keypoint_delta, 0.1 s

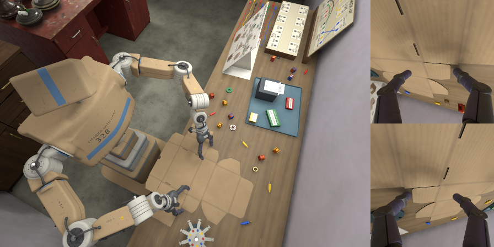R -29 952 53, 50 86 11, 30 -29 91, 89, tips 0 -53 146, 0 52 147. L 92 953 298, 22 86 -46, 53 29 80, 89, tips 0 53 146, 0 -53 147. Base. Camera 1785, -2 90 44, 100 3 0

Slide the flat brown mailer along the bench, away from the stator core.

R500502500499501496501499505t500500500 L500501500503502504498500497i500500500 B500500500
